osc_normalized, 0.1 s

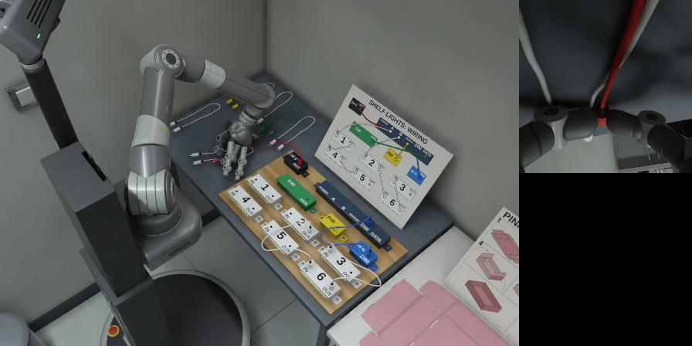R 418 213 831, -65 6 -76, -28 -95 16, 6, tips 0 -19 158, 30 111 167, 0 11 161, -30 120 161. Base. Camera -218 -824 2187, 40 51 -76, 78 -62 0

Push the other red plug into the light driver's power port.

[0.000, 0.000, 0.000, 0.000, 0.000, 0.000, 1.00, 0.000, 0.000, 0.000, 0.000, -0.021, 0.012, 0.000, 0.000, 0.000, 0.000, -0.015, 0.013, 0.000, 0.000, 0.000]
